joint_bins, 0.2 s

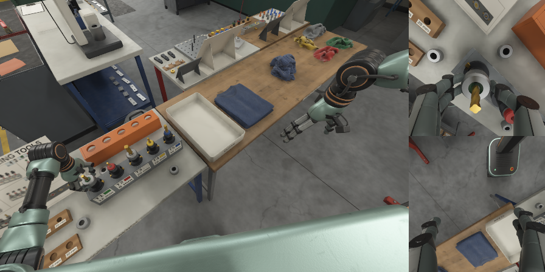R joints -17 116 122 -77 61 123, 395 -396 419, 0 0 -100, 0 100 0, 126, tips 0 -75 146, 12 74 147, -12 74 147. L joints 10 30 82 30 -93 157, 464 438 162, 0 0 -100, 95 -32 0, 41, tips 0 29 145, 12 -29 146, -12 -29 147. Torso joints 924. Base. Camera 125 -11 875, 56 -9 -82, -16 -99 0

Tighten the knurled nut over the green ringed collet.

128 128 128 128 128 128 255 128 128 128 128 128 128 128 128 128 128 128 128 128 128 52 52 128 130 129 128 127 129 128 128 129 128 128 128 128
